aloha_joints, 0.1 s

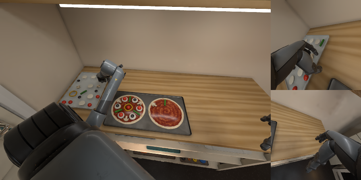R joints 36 85 -20 125 -113 80 -125, 488 -223 1094, 0 0 -100, 99 -12 0, 96, tips 17 -13 122, 29 106 123, 6 107 125, -18 107 121. L joints 2 18 20 108 -17 -100 62, 415 551 921, 0 -2 -100, -7 -100 2, 26, tips 17 -17 123, 26 -76 125, 6 -44 75, -13 -40 67. Torso joints 698. Base. Head 38 48. Camera 112 49 1451, 53 41 -74, 62 -79 0
[0.028, 0.306, 0.356, 1.883, -0.300, -1.741, 1.075, 0.27, 0.017, -0.017, 0.123, 0.026, -0.076, 0.125, 0.006, -0.044, 0.075, -0.013, -0.040, 0.067, 0.623, 1.476, -0.355, 2.179, -1.977, 1.401, -2.184, 1.00, 0.017, -0.013, 0.122, 0.029, 0.106, 0.123, 0.006, 0.107, 0.125, -0.018, 0.107, 0.121, 0.698, 0.000, 0.000, 0.000, 0.663, 0.836]

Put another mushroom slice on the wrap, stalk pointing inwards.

[0.045, 0.340, 0.436, 1.796, -0.317, -1.742, 1.143, 0.27, 0.017, -0.017, 0.123, 0.026, -0.076, 0.125, 0.006, -0.044, 0.074, -0.013, -0.040, 0.067, 0.623, 1.477, -0.354, 2.179, -1.976, 1.401, -2.185, 1.00, 0.017, -0.013, 0.122, 0.029, 0.106, 0.124, 0.006, 0.107, 0.125, -0.018, 0.107, 0.121, 0.698, 0.000, 0.000, 0.000, 0.662, 0.837]
